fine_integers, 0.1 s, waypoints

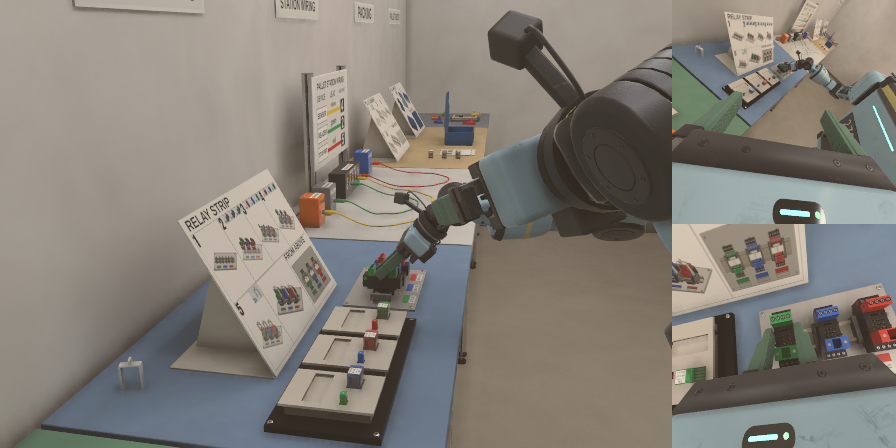R 452 -599 67, 68 -17 -71, -25 -97 -1, 27. L 417 179 425, 9 -94 -34, -94 -19 29, 110. Base. Camera 565 683 542, -1 -96 -28, -100 2 -3
45228,-59858,6723,28002,-3658,11595,2747,41651,17946,42524,16923,-11076,8883,11000,0,0,0

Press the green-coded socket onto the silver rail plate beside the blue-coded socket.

45285,-59855,5988,28016,-3622,11435,39,41646,17951,42551,16918,-11011,8902,11000,-31,59,1
